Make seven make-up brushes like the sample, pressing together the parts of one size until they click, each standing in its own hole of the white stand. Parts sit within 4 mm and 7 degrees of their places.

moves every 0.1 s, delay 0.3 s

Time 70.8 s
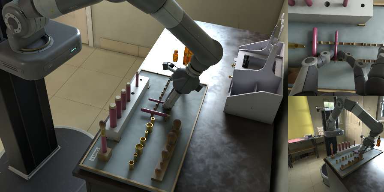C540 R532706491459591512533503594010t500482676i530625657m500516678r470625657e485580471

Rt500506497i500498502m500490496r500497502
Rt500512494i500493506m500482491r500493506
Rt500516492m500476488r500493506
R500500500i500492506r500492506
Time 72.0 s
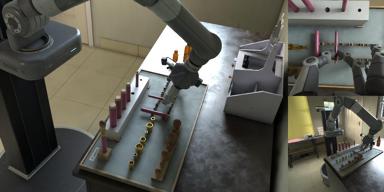C540 R531701492462592510535505593002t500486675i530608669m500512678r470608669e482574472

R486477515482511481500t500512495m500482492e465460545
R485480516482510483500t500514494m500480490e469470545
R485483516483509483500t500515493i500498501m500478489
R484486516484509484500i500497501r500499500
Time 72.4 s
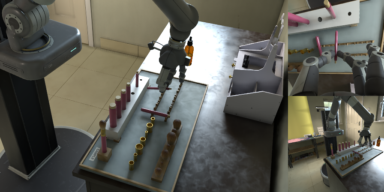C540 R527690497487599490551515584003t500485676i530599675m500512678r470599675e467553486

R483487516484510484500
R483488517483510483500t500514494r500499500
R482488518483510483500r500498501e496500531
R482489518482511482500
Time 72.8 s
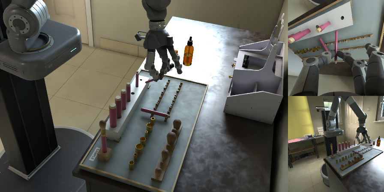C540 R520682504510593465568520571002t500486675i530596676m500512678r470597676e454542505

R481493519480512481500
R481498522479512480500
R482504521481511481500
R485509517483509483500
